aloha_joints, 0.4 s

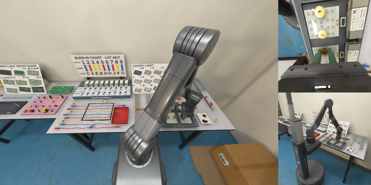R joints 47 41 104 0 36 44, 293 -342 58, 0 1 -100, 100 -2 0, 22. Torso joints 465. Base. Head 0 45. Camera -88 -2 709, 71 0 -71, 0 -100 0
[0.816, 0.707, 1.817, 0.005, 0.622, 0.769, 0.20, 0.465, 0.000, 0.000, 0.000, -0.001, 0.784]

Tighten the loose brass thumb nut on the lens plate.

[0.817, 0.708, 1.818, 0.012, 0.617, 1.652, 0.12, 0.465, 0.000, 0.000, 0.000, -0.002, 0.784]
